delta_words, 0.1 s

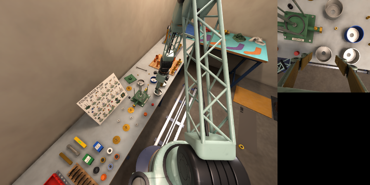R 219 866 665, 0 100 -1, 54 1 84, 106. Base. Head -2 55. Camera 1761, 0 82 58, 100 0 0

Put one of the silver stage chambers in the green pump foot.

R down 8 tipaway 0 B500500500
